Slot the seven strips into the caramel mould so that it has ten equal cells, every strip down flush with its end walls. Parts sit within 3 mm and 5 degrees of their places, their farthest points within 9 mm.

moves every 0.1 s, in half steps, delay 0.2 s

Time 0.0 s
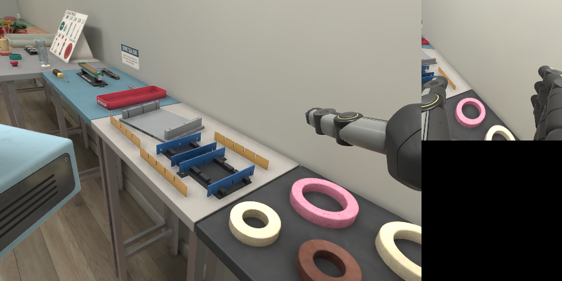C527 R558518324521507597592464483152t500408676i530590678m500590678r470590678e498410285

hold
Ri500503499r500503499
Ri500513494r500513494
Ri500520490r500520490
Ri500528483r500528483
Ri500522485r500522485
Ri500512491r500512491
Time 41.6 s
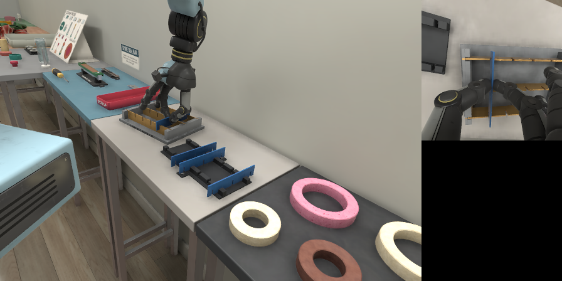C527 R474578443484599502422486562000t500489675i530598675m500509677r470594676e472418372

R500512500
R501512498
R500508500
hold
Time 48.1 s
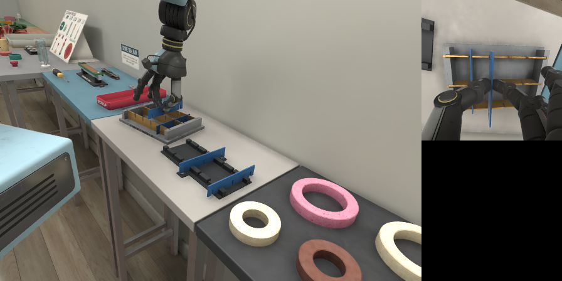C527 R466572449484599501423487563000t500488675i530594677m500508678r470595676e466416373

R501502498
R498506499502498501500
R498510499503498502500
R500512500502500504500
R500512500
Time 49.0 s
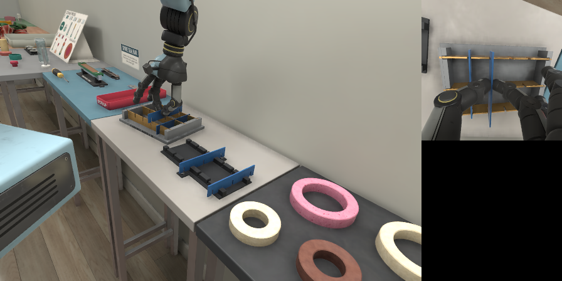C527 R466575449482598503423485562000t500488675i530594677m500508678r470595676e469418374

R501512498
R501512498502500501500
R500512500
R500512500501500503500
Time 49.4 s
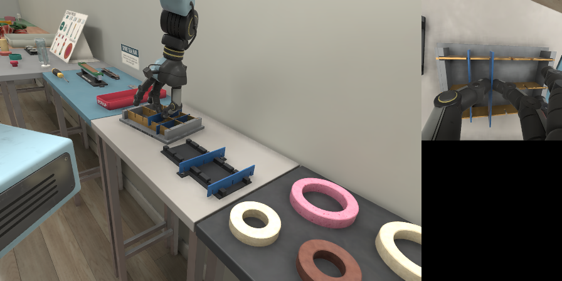C527 R466578449482598503423484562000t500488675i530594677m500508678r470595676e471419375

R500510500
R501510498502500501500
R498510499
R498508499
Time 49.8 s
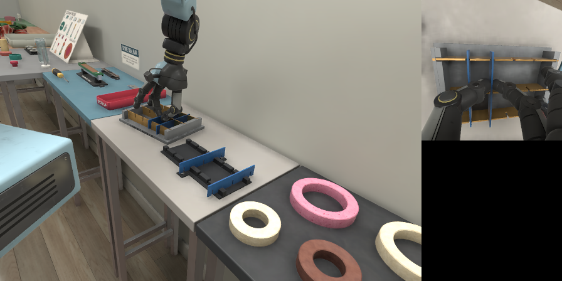C527 R466580449480598504423482562000t500488675i530594677m500508678r470595676e472421375

hold
hold
Rt500508497m500487495
R500500500t500499500m500499500
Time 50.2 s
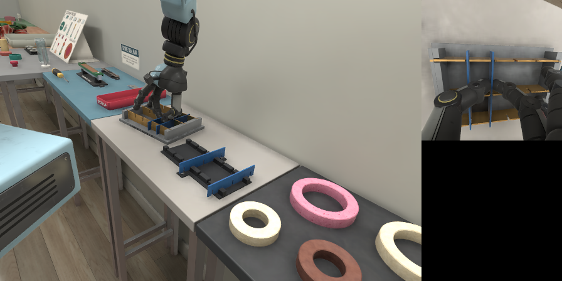C527 R466581449480598504423482562000t500488675i530594677m500508678r470595676e473421376

Rm500501500
hold
Rt500499499m500500499
Rt500499500m500500499
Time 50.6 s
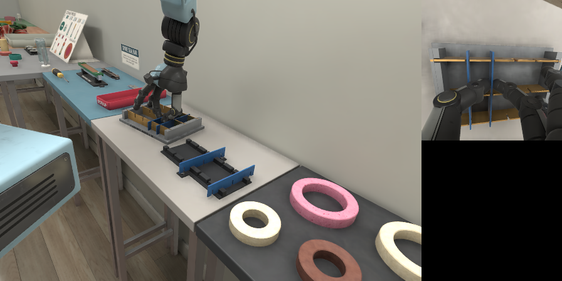C527 R466581449480598504423482562000t500487675i530594677m500510678r470595676e473421376

Rt500495500m500504500
R500490500t500495500m500504500
R501476498t500495500
R503460495i500507497m500503500r500507497
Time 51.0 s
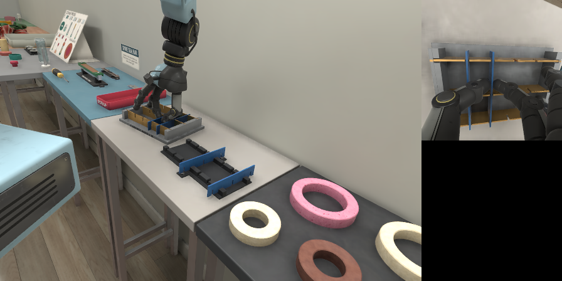C527 R466580449480598504423482562007t500483675i530594677m500514678r470595676e472421375

R507452488t500500501i500517491r500518490
R518454467500504500500i500523486r500520488
R532462440499506497500i500519487r500518488
R546474418500508496500i500512491r500513490
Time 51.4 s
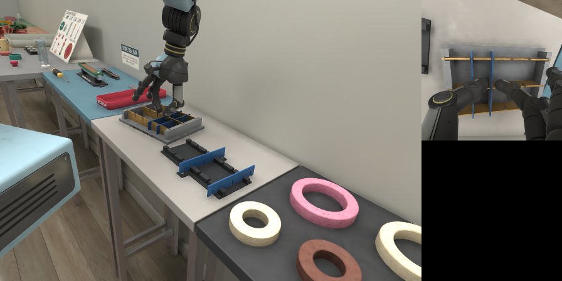C527 R468572446481598505424482562011t500482676i530609669m500516678r470610668e471415369

R552482408500510496500i500508493r500509493
R552490403500510496500i500505495
R552494403500508496500r500503497
R552498403500508496500i500502498
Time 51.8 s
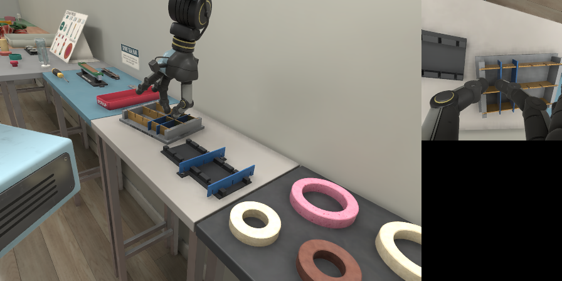C527 R478567428484599507428484567010t500482676i530622659m500516678r470623658e471406355

R554502404499510494500
R554506404500510493500
R552510408501508494500
R546514418500508496500
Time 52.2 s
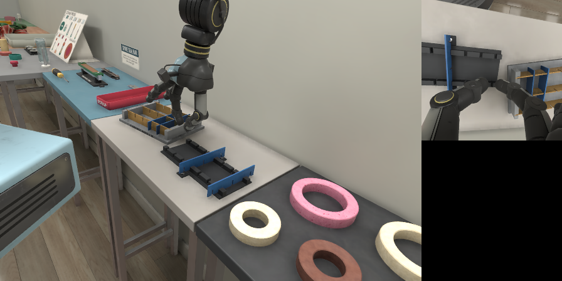C527 R490568407489599509432486572010t500482676i530624657m500516678r470624657e472402343

R538518434499508497500
R524520456
R511520474498502499500
R506516490
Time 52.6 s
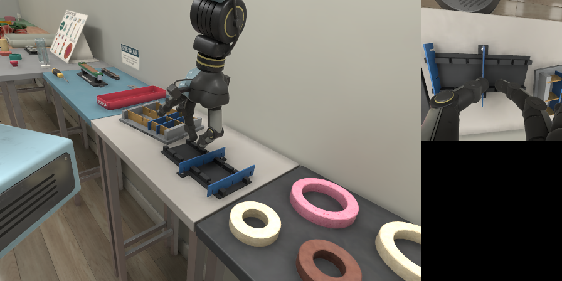C527 R498571393491599510435487575010t500482676i530624657m500516678r470624657e476401337

R501512498
R500508500
hold
hold
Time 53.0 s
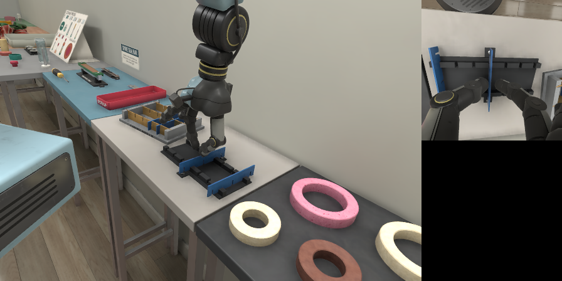C527 R499574392491599510435487575010t500482676i530624657m500516678r470624657e478402338

R500500500
R500508500
R502516501501502498500
R502524501
R500526500
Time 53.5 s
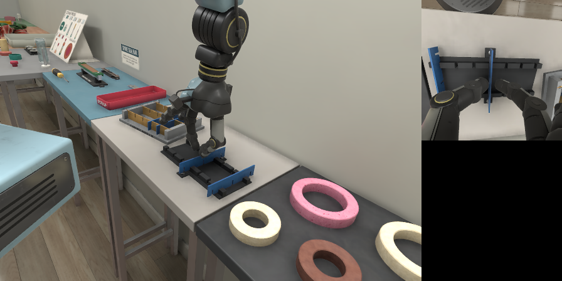C527 R499575392492599509435487575010t500482676i530624657m500516678r470624657e479403339

R500522500
R500516500t500502500m500499500
R498510499t500505500m500495500
R498508499t500505500
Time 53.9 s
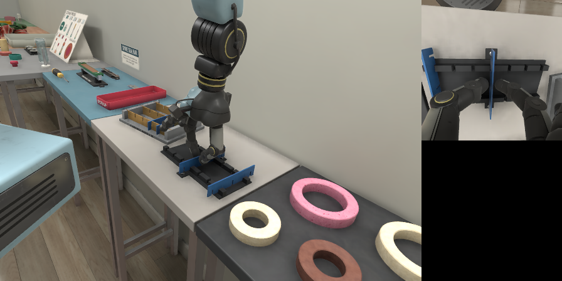C527 R499580392492599510436487576010t500482676i530624657m500516678r470624657e482406342

Rt500505500m500495500
Rt500505500m500495500
Rt500505500m500498500
Rt500506497i500498502m500491496r500498502
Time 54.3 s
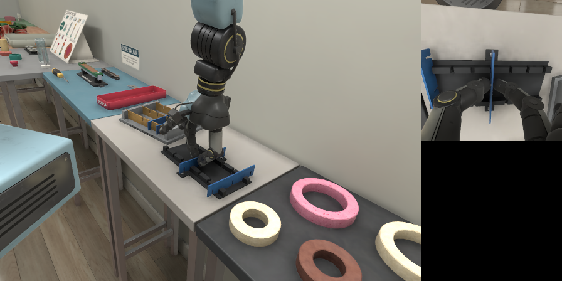C527 R499581392492599510436487576001t500487676i530624657m500511678r470624657e482407343

R500498500t500511494i500495504m500481490r500496504
R500486500t500515491i500493506m500474485r500493506
R499468502t500515492i500492506m500475487r500492506
R498452503i500492506m500475487r500492506
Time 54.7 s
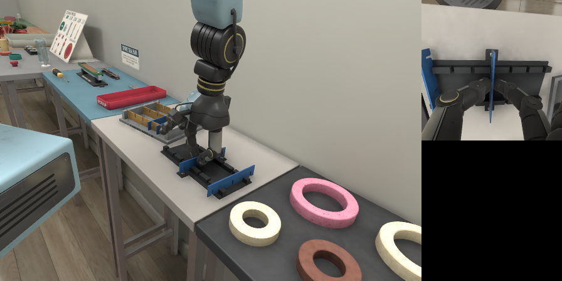C527 R499581392492599510436487576000t500489675i530621659m500510678r470622659e482406342

R495442509t500515493i500492506r500492506
R481448531500496500500i500492505r500492505
R465458556500494500500i500492505r500492505
R451470580500492500500i500492505r500492505
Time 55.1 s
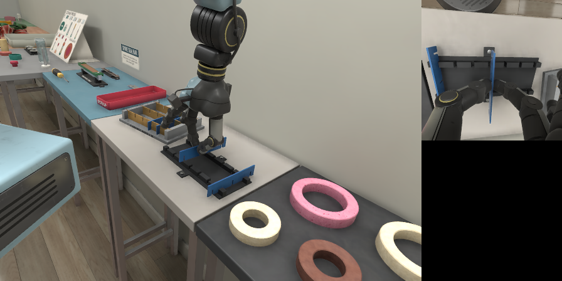C527 R498571393493599510436487576000t500490675i530612667m500509677r470612667e474400337

R443480589500492500500i500492505r500492505
R442486594500492500500i500492504r500492505e469508551
R441492595500492500500i500491504r500492504
R440496594500492500500
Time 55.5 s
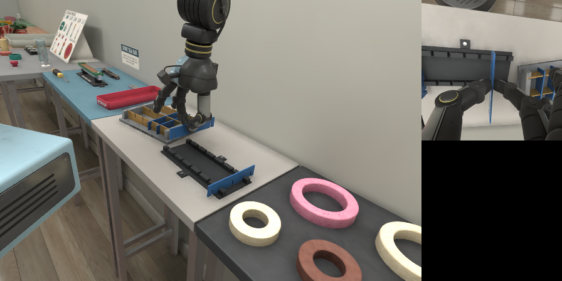C527 R487565410492599509431488572000t500490675i530602673m500509677r470603672e467400345

R441498593502492501500
R442500594503492499500r500498501
R442504594503492499500
R442508594503492499500
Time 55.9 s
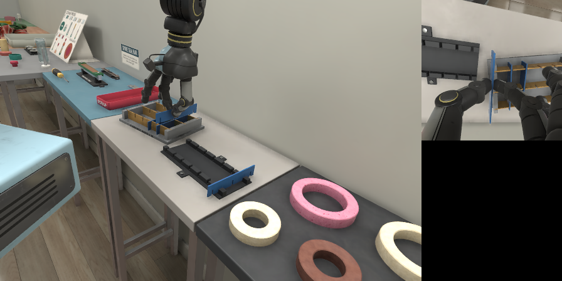C527 R475564430492599509427488568000t500490675i530595676m500509677r470596676e462404357

R446514589502492501500
R453518572500492500500
R464520555
R479520534503496499500
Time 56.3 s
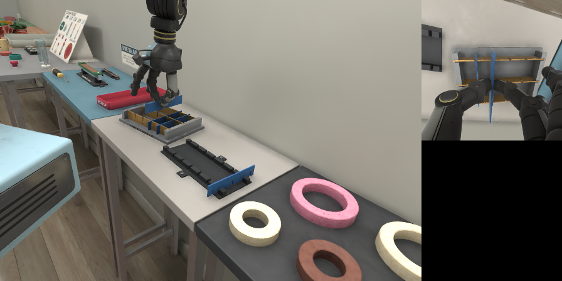C527 R463566449491599509423488563000t500490675i530595676m500510677r470595676e459410369

R491520515
R499514506
R499510502
hold
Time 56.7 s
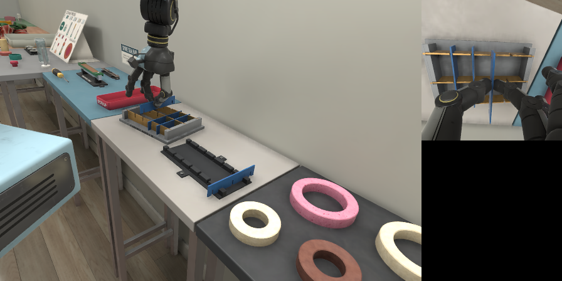C527 R459571455492599509422488561000t500490675i530595676m500509677r470595676e458413374

R501502498
hold
hold
hold
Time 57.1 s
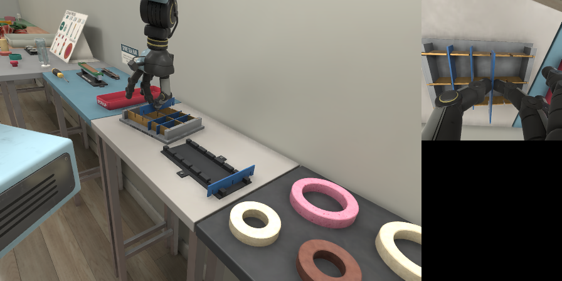C527 R459572455492599509422488561000t500490675i530595676m500509677r470595676e458414375

R498504499
R498508496
R498512496499500502500
R500512500
R502512501
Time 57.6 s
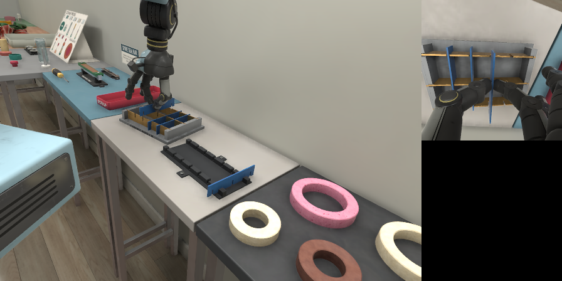C527 R458573455491599509422488561000t500490675i530595676m500509677r470595676e459414375

R500510500502500501500
R498510499
R501512498502500501500
R500512500
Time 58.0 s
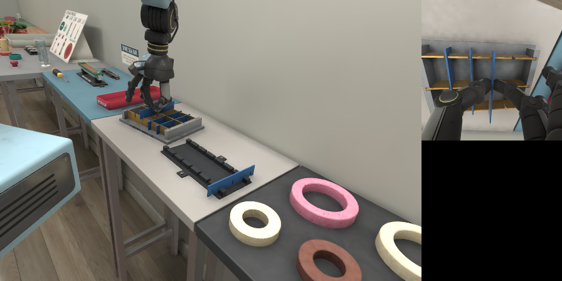C527 R458575455490599509422487561000t500490675i530595676m500509677r470595676e460416376

R500512500502500501500
R500510500
R500512500
R500512500501500503500
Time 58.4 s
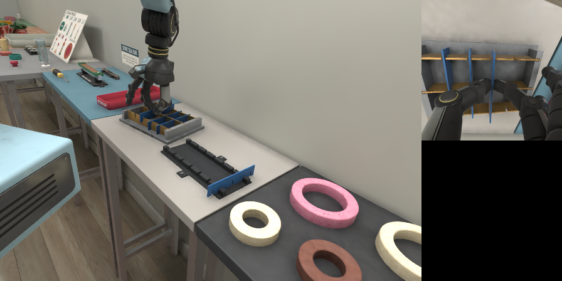C527 R458578455490599510422486561000t500490675i530595676m500510677r470595676e461417377

R501512498
R501510498
R499508497
hold
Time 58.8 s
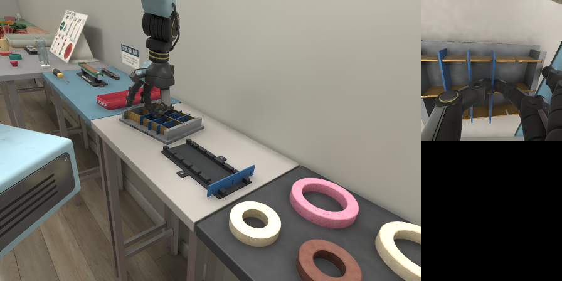C527 R458580455488599511422484561000t500490675i530595676m500510677r470595676e463419378

hold
R500500500t500512495m500479490
Rt500505498m500492497
Rt500499500m500501500
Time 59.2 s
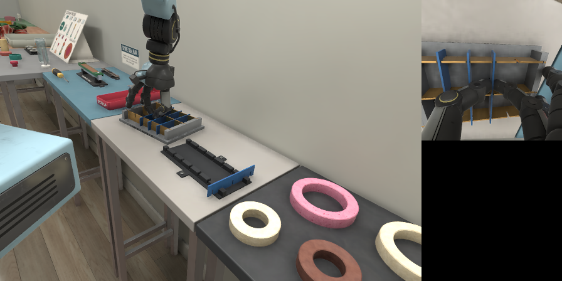C527 R458581455488599511422484561000t500489675i530595676m500510677r470595676e463419378

hold
Rt500499500
Rm500500499
Rt500497500i500502499m500502500r500502499
R500490500t500496499m500504499
R501474498i500503499m500503500r500502499
R503460495t500497500i500510495r500510495
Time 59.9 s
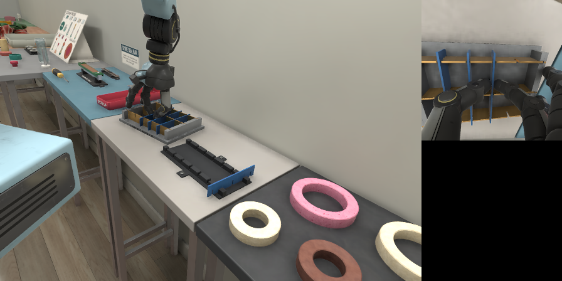C527 R458580455488599511422484561004t500486675i530596675m500513677r470596676e463419378

R508452486i500515492r500518489
R522452469499502502500t500498501i500516490r500519488
R540460442497504501500i500515490r500516489
R555470421496506502500i500512491r500511492
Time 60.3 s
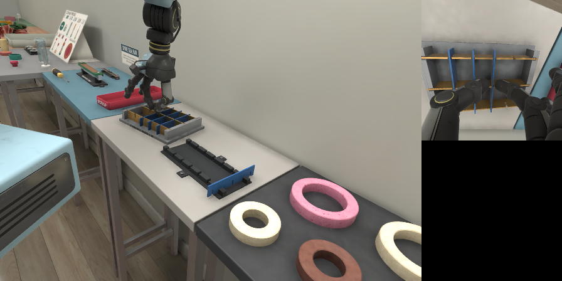C527 R460571452488599511423484561009t500483675i530610668m500515677r470612667e462413371

R561478413496506502500i500509493r500507494
R563484409496506502500i500506495r500504496
R563490409496506502500
R563492409496506502500r500502498
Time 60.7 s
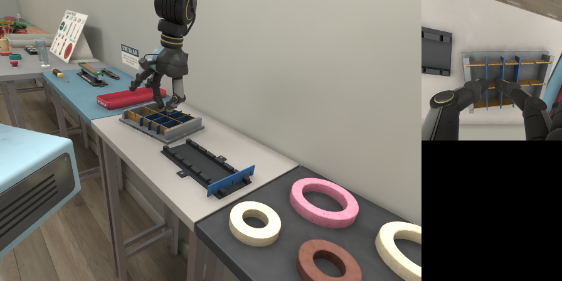C527 R473566434488599509426485565009t500482676i530622659m500515677r470623659e467406357

R563494409494506501500i500501499
R563496409494506501500
R563500409494506501500
R564502408493506503500
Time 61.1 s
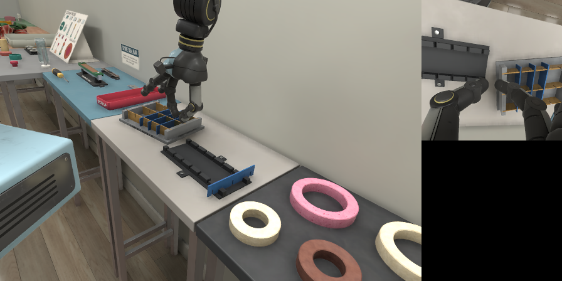C527 R486565415487599508429485568009t500482676i530624657m500515677r470624657e472402346

R564504408494506501500
R563506409496506502500
R562508411496506502500
R562512411494506501500e518502471
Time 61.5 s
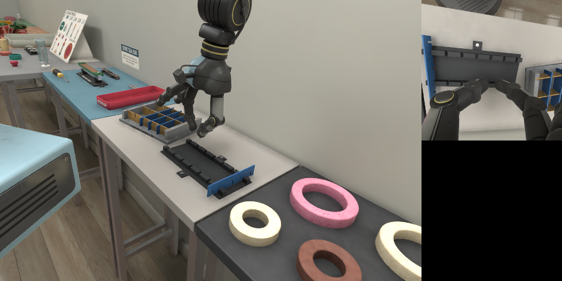C527 R499565396485599506432486572009t500482676i530624657m500515677r470624657e476401336

R559516412494506501500e520504475
R553518422
R543522437497504501500
R528524458
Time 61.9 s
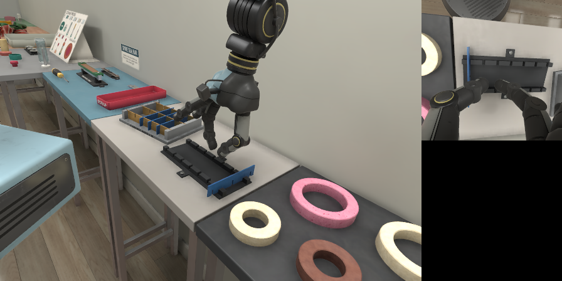C527 R512568378484599504435487575009t500482676i530624657m500515677r470624657e482402329

R515522479496502500500
R506516490
R502512497
R500508500
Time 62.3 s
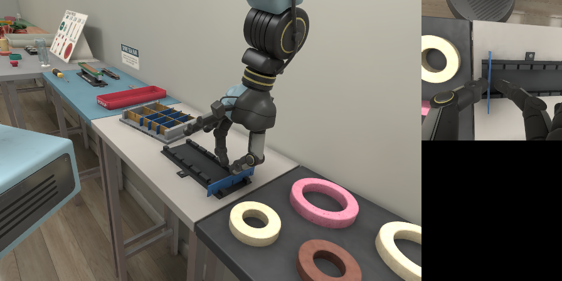C527 R516573372484599502436488576009t500482676i530624657m500515677r470624657e486404329

hold
hold
hold
R499510502
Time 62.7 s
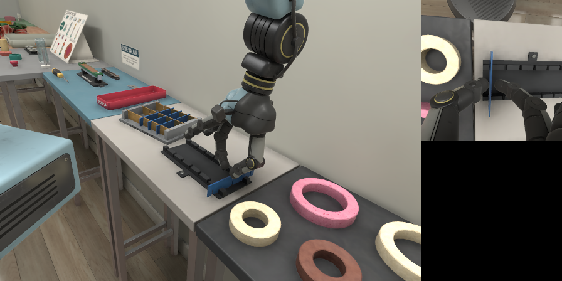C527 R516574372484599502436488576009t500482676i530624657m500515677r470624657e487405329

R499524502503500499500
R501530503
R500528500t500501500
R500520500t500504500m500496500
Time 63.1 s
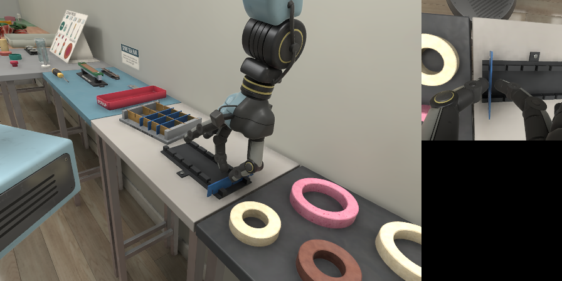C527 R516579372484599503436487576009t500482676i530624657m500515677r470624657e490407330

R500512500
R500506500t500504500
Rt500504500m500496500
Rt500504500
